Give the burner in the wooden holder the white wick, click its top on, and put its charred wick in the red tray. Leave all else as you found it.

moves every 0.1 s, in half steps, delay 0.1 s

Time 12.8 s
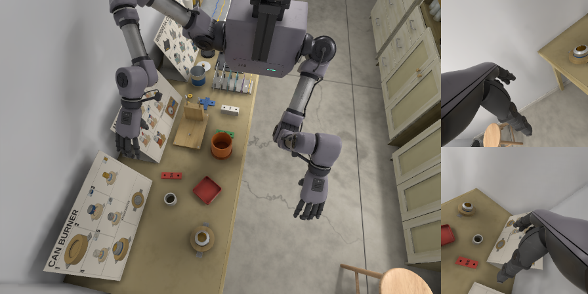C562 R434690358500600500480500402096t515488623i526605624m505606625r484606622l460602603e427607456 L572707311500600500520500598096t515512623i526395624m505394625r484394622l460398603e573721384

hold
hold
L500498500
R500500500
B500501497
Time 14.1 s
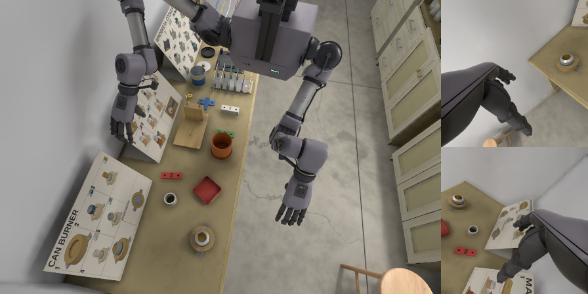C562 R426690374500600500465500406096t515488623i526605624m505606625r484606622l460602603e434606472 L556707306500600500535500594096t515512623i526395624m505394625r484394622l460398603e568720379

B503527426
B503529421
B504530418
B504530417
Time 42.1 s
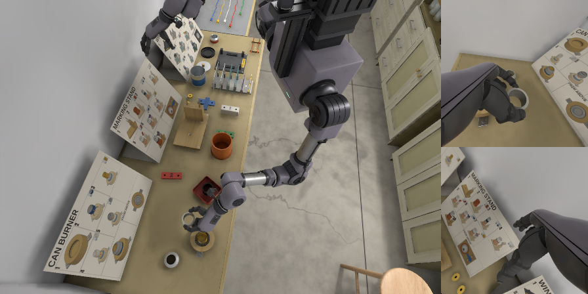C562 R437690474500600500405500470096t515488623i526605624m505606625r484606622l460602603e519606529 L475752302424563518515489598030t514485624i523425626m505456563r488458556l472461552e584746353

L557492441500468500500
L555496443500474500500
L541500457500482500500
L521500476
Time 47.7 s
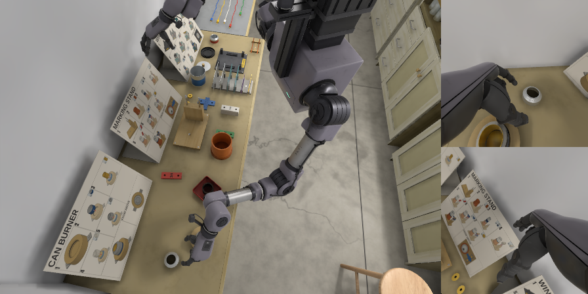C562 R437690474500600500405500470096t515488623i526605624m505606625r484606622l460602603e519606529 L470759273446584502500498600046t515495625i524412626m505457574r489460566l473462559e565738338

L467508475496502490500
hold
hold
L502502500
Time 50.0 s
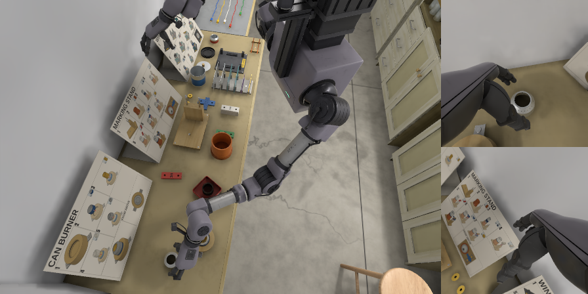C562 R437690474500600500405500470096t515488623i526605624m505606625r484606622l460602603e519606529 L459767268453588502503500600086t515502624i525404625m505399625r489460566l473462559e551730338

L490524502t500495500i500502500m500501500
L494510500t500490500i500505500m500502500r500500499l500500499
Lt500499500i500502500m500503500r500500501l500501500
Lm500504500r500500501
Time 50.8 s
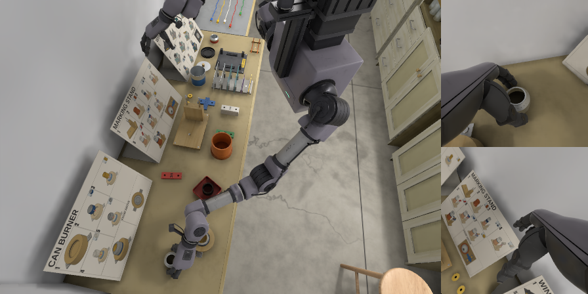C562 R437690474500600500405500470096t515488623i526605624m505606625r484606622l460602603e519606529 L456772268453588501503500600068t515493624i524412625m505409625r489460567l473462560e548729339

Lt500489500i499510500m500511500
Lt500489500i499510500m500511500
Lt500502500i500499500m500512500
Lt501492499i500504500m500503500r500500499l500500499
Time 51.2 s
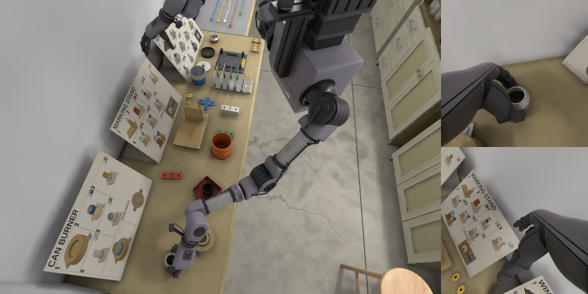C562 R437690474500600500405500470096t515488623i526605624m505606625r484606622l460602603e519606529 L456772268453588501503500600053t515487625i524419626m505418625r489460567l473462560e548729339

Lt502471494i499513498m500510498r500500497l500500498
Lt504453485i498522496m500517495l500500497
Lt505451482i498524494m500521493r500500497
L502498500t506451481i498527493m500524492r500500497l500500498
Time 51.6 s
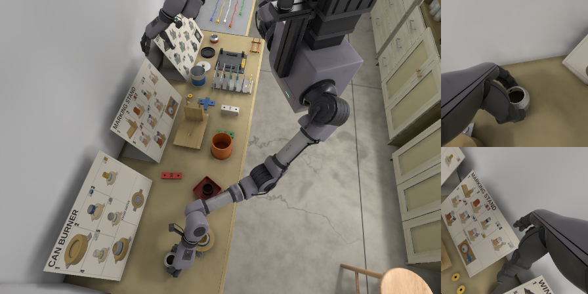C562 R437690474500600500405500470096t515488623i526605624m505606625r484606622l460602603e519606529 L456772268453588501503500600051t514485624i523420626m505419625r489460564l473462557e548729339

L504476502m500524493r500500497l500500498
L508450504r500500497l500500498
L522426515r500500497l500500498
L543422527
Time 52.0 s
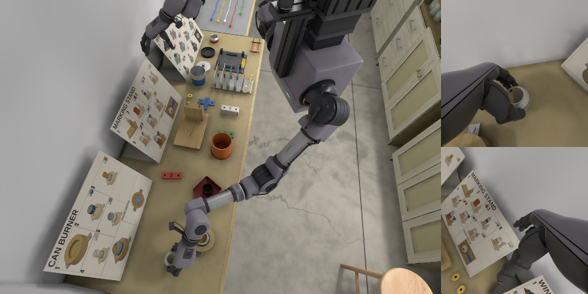C562 R437690474500600500405500470096t515488623i526605624m505606625r484606622l460602603e519606529 L458765269453588501503500600050t514485624i523420625m505419625r489460560l473462555e549730338

L567442542r500499498l500499498
L581464550
L589480556
L589488556r500499499l500499498
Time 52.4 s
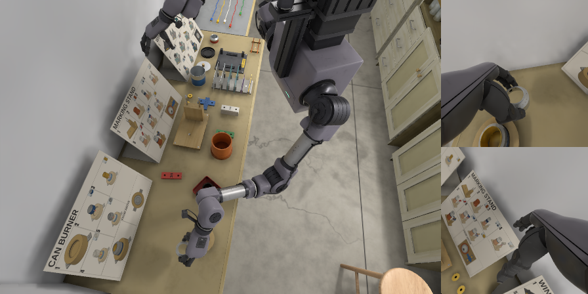C562 R437690474500600500405500470096t515488623i526605624m505606625r484606622l460602603e519606529 L472754278453588501503500600050t514484624i523420625m505419625r488459557l473461553e561737340

L579504550
L561516539
L533514523r500499499l500499500
L512506508
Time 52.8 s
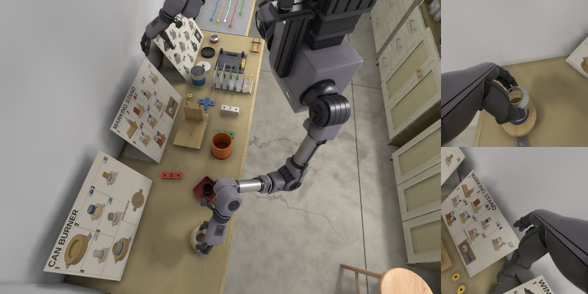C562 R437690474500600500405500470096t515488623i526605624m505606625r484606622l460602603e519606529 L487755287453588501503500600050t514485624i523420625m505419625r488458557l472461551e578743345

hold
hold
L498512504492500492500
L496524508482498484500
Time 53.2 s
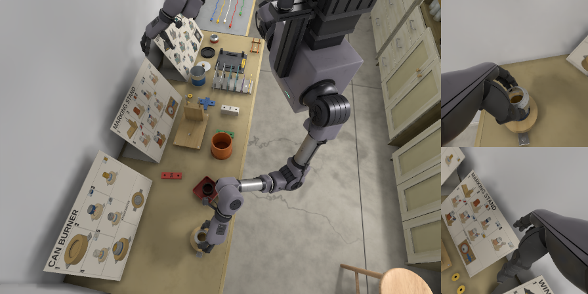C562 R437690474500600500405500470096t515488623i526605624m505606625r484606622l460602603e519606529 L487756288454589501503501600050t514484624i523420625m505419625r488457556l472460551e579744345

L496526512484498488500
L500518508492500496500
L502516502496502498500
L500514500498506500500
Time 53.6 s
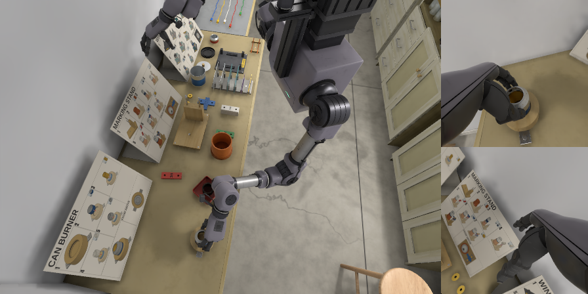C562 R437690474500600500405500470096t515488623i526605624m505606625r484606622l460602603e519606529 L487760289460591492503509600050t514485624i523420625m505419625r488457556l472460551e577745352

L500508496500516500500
L502502492502526498500
L500504492504532496500
L500506494506534496500
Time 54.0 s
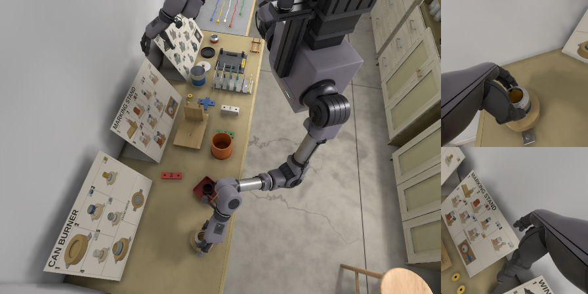C562 R437690474500600500405500470096t515488623i526605624m505606625r484606622l460602603e519606529 L487762288461592498516509598050t514485624i523420625m505420625r488457556l472460551e580745349

L500506494508534496500
L500508496510536496500
L498506498508530498500
L500502498506522498500
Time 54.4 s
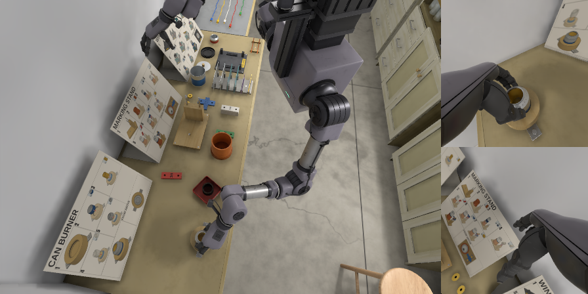C562 R437690474500600500405500470096t515488623i526605624m505606625r484606622l460602603e519606529 L487763288464593512540503592050t515485624i523421625m505420625r488457556l472460551e585743339

L500502500504512500500
hold
hold
hold
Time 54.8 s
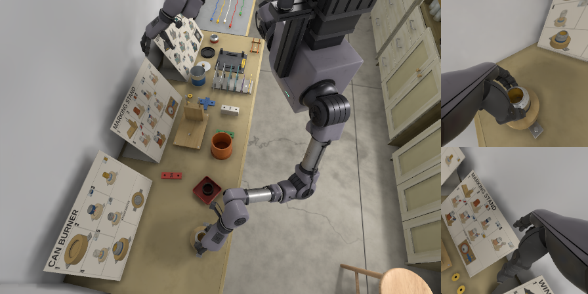C562 R437690474500600500405500470096t515488623i526605624m505606625r484606622l460602603e519606529 L487763288465592517546501589050t515485624i523420625m505420625r488457556l472460551e588741335

L502508500500500498500
L504514498500500496500
L506518500500500494500
L510524500
L512528500502498494500
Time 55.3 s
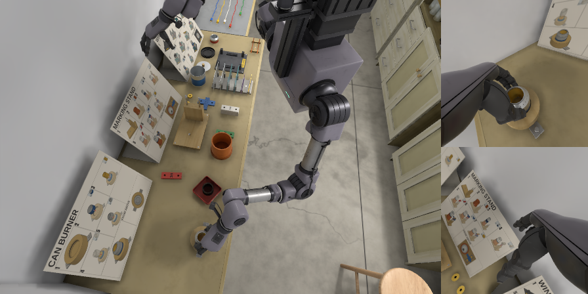C562 R437690474500600500405500470096t515488623i526605624m505606625r484606622l460602603e519606529 L487764288467593516547501588050t516485624i523421625m505420624r488457556l472460551e587741335

L512532500
L512532500
L512528502
L506514502502498498500
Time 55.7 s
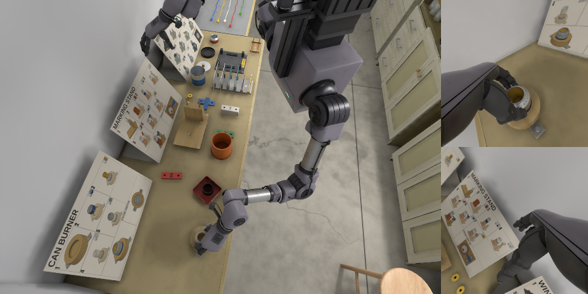C562 R437690474500600500405500470096t515488623i526605624m505606625r484606622l460602603e519606529 L487765288467593516547501588050t518486624i523421625m505421624r488457556l472460551e587741335

L502504502500500500500
L500502502
hold
hold
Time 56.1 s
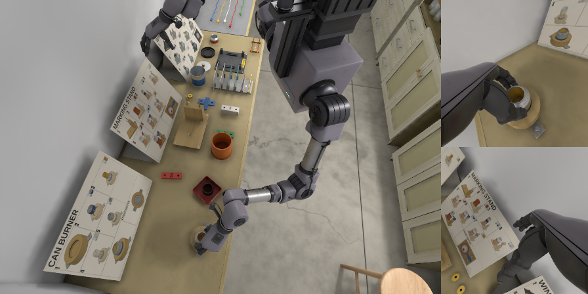C562 R437690474500600500405500470096t515488623i526605624m505606625r484606622l460602603e519606529 L487764288467593517547501588050t517485624i523420625m505420624r488457556l472460551e587741335

L502500500
L500498500
L500496500
L500496500500502502500
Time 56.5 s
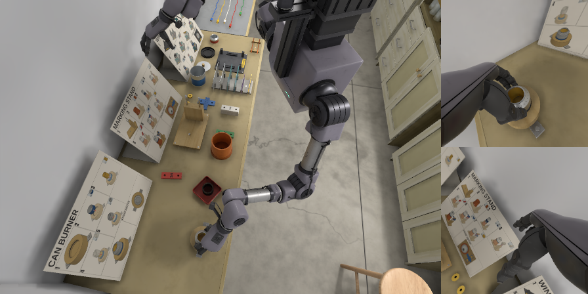C562 R437690474500600500405500470096t515488623i526605624m505606625r484606622l460602603e519606529 L487764288467593516547501589050t517485624i523420625m505420624r488457556l472460551e587741335

hold
hold
hold
L500500498500500500500t502473494i499514498m500512497
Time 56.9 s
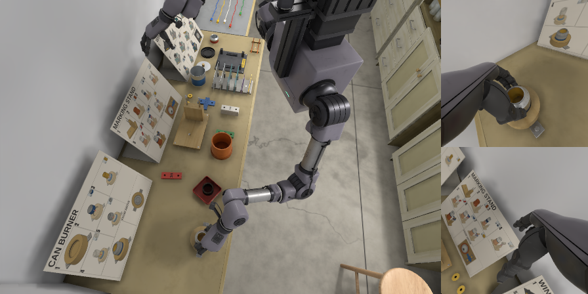C562 R437690474500600500405500470096t515488623i526605624m505606625r484606622l460602603e519606529 L487764288467593516547501588050t516485624i523420625m505420624r488457556l472460551e587741335

L502498498t501500500i500500501m500501500
L508476496502500502500i500499500m500499500
L514448490504500504500t500500499
L528432483508500514500t499500500i500500499
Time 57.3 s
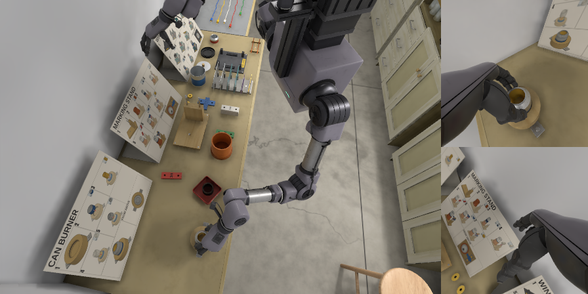C562 R437690474500600500405500470096t515488623i526605624m505606625r484606622l460602603e519606529 L488761287466592517547501588053t517486624i524419625m505419624r488457556l472460551e588740334

L539432479511500522500t499503500i500496500m500497500r500501503l500501503
L551440475513500526500t499506500i501493500m500493501r500501505l501502505
L551446473513500528500t499508500i501491500m500490501r500501505l501502506
L547456477511500522500t499509500i501490500m500489500r500501505
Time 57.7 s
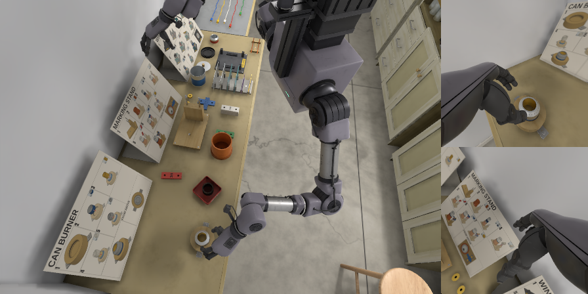C562 R437690474500600500405500470096t515488623i526605624m505606625r484606622l460602603e519606529 L496747283452585523546502589062t516490624i524414625m505414625r488458560l473462555e605729316

L536466481510500516500t500508500i501491500m500490500r500501505l500500503
L526474489508502512500t500505500i500495500m500495500r500501504l500500502
L514486496i500499500m500499500
L502496502504502502500i500502500m500501500
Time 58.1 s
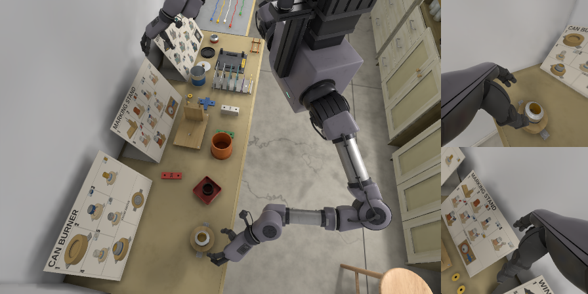C562 R437690474500600500405500470096t515488623i526605624m505606625r484606622l460602603e519606529 L503740279444578528546502589081t515499624i525404625m505403625r489460565l473462559e622694296

Li500503500m500502500
Lm500503500
hold
hold
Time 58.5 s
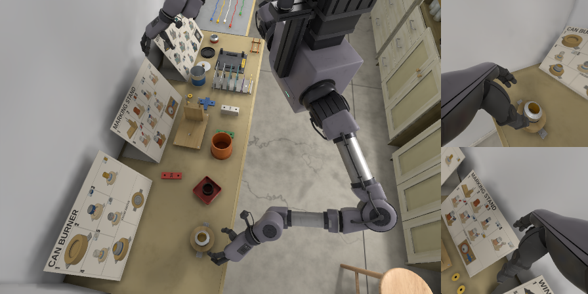C562 R437690474500600500405500470096t515488623i526605624m505606625r484606622l460602603e519606529 L502740280443577529546501589079t515500624i525406625m505406625r489460566l473462559e622688293

hold
hold
hold
hold
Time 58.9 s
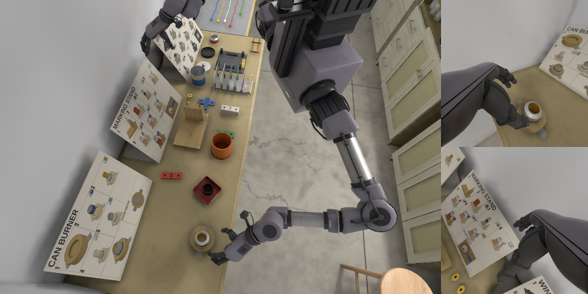C562 R437690474500600500405500470096t515488623i526605624m505606625r484606622l460602603e519606529 L502740280443577529546501589078t515500624i525406625m505407625r489460566l473462559e622688293

hold
hold
